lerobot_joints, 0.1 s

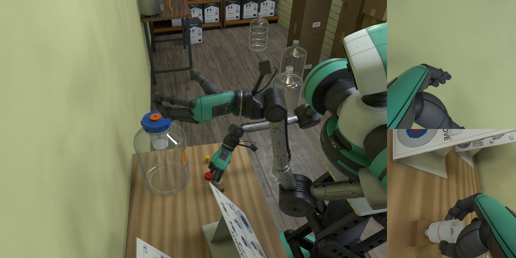R joints -9 32 1 107 54 -58 -63, 426 -277 774, 26 -15 -95, 52 86 1, 33, tips 15 23 124, 24 70 125, 6 70 125, -10 40 66, -21 39 59. L joints 58 -20 -9 113 -8 -76 99, 567 30 1432, 64 -75 16, -77 -63 13, 96, tips 15 12 123, 21 -106 124, 4 -106 125, -13 -107 122, -28 -104 102. Torso joints 301. Base. Camera 571 617 1763, -5 -78 -62, -99 11 -7
{"right_j1.pos": -8.6, "right_j2.pos": 31.5, "right_j3.pos": 1.3, "right_j4.pos": 107.1, "right_j5.pos": 53.6, "right_j6.pos": -57.8, "right_j7.pos": -63.1, "right_grip.pos": 34, "right_thumb_x.pos": 14.9, "right_thumb_y.pos": 22.8, "right_thumb_z.pos": 124.5, "right_index_x.pos": 24.0, "right_index_y.pos": 70.5, "right_index_z.pos": 125.4, "right_middle_x.pos": 6.4, "right_middle_y.pos": 70.3, "right_middle_z.pos": 125.3, "right_ring_x.pos": -9.8, "right_ring_y.pos": 40.2, "right_ring_z.pos": 65.8, "right_little_x.pos": -21.1, "right_little_y.pos": 39.3, "right_little_z.pos": 59.1, "left_j1.pos": 57.9, "left_j2.pos": -19.8, "left_j3.pos": -8.7, "left_j4.pos": 112.9, "left_j5.pos": -8.4, "left_j6.pos": -75.7, "left_j7.pos": 98.8, "left_grip.pos": 100, "left_thumb_x.pos": 15.0, "left_thumb_y.pos": 12.0, "left_thumb_z.pos": 123.1, "left_index_x.pos": 21.1, "left_index_y.pos": -105.7, "left_index_z.pos": 124.2, "left_middle_x.pos": 4.0, "left_middle_y.pos": -106.2, "left_middle_z.pos": 125.3, "left_ring_x.pos": -12.6, "left_ring_y.pos": -106.9, "left_ring_z.pos": 121.5, "left_little_x.pos": -28.1, "left_little_y.pos": -104.4, "left_little_z.pos": 102.2, "t1.pos": 300.9, "forward.pos": 0.0, "left.pos": 0.0, "turn_left.pos": 0.0}

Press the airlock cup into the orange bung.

{"right_j1.pos": -8.6, "right_j2.pos": 31.5, "right_j3.pos": 1.3, "right_j4.pos": 107.0, "right_j5.pos": 53.6, "right_j6.pos": -57.8, "right_j7.pos": -63.1, "right_grip.pos": 15, "right_thumb_x.pos": 19.9, "right_thumb_y.pos": 62.8, "right_thumb_z.pos": 107.5, "right_index_x.pos": 21.0, "right_index_y.pos": 50.5, "right_index_z.pos": 118.4, "right_middle_x.pos": 5.4, "right_middle_y.pos": 52.3, "right_middle_z.pos": 117.3, "right_ring_x.pos": -9.9, "right_ring_y.pos": 40.2, "right_ring_z.pos": 63.2, "right_little_x.pos": -20.5, "right_little_y.pos": 39.3, "right_little_z.pos": 56.8, "left_j1.pos": 57.9, "left_j2.pos": -19.8, "left_j3.pos": -8.7, "left_j4.pos": 112.9, "left_j5.pos": -8.4, "left_j6.pos": -75.7, "left_j7.pos": 98.8, "left_grip.pos": 100, "left_thumb_x.pos": 15.0, "left_thumb_y.pos": 11.9, "left_thumb_z.pos": 123.1, "left_index_x.pos": 21.1, "left_index_y.pos": -105.6, "left_index_z.pos": 124.2, "left_middle_x.pos": 4.0, "left_middle_y.pos": -106.2, "left_middle_z.pos": 125.3, "left_ring_x.pos": -12.6, "left_ring_y.pos": -106.9, "left_ring_z.pos": 121.5, "left_little_x.pos": -28.2, "left_little_y.pos": -104.4, "left_little_z.pos": 102.2, "t1.pos": 300.9, "forward.pos": 0.0, "left.pos": 0.0, "turn_left.pos": 0.0}
